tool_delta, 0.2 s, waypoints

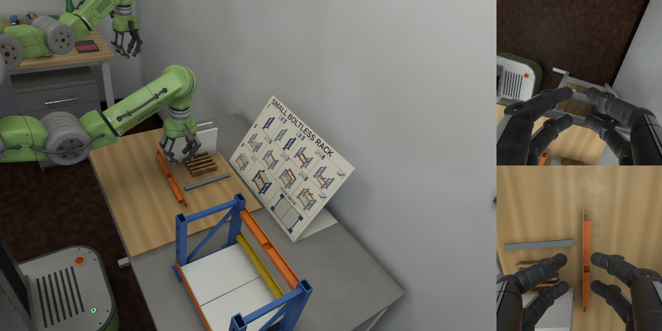R -117 701 819, 1 100 0, -87 1 -49, 26, tips 18 -21 146, 18 21 147, -18 21 146, -18 -21 146. L -395 622 1316, 0 100 0, 68 0 74, 14, tips 18 15 147, 18 -15 147, -18 -15 147, -18 15 146. Base. Camera 872, 9 65 75, 99 -13 0

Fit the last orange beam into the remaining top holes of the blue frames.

R467508542499499501501t500500500i500500500m500500500r500500500 L501500501500500500499i500500500m500500500r500500500 B500500500
